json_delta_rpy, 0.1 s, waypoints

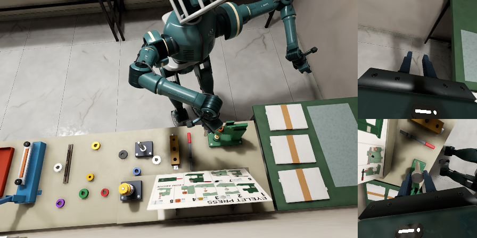R 529 -169 307, 0 0 -100, -97 -23 0, 30. L 392 624 83, 28 67 -68, 92 -39 0, 28. Base. Camera 786 -382 1159, -38 13 -92, 42 91 -5

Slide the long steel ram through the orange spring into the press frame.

{"right": {"position": {"x": -2.1, "y": 36.6, "z": 11.0}, "rotation": {"roll": 0.0, "pitch": 0.0, "yaw": -9.0}, "grip": 0.22}, "left": {"position": {"x": 0.2, "y": -0.6, "z": -0.2}}}
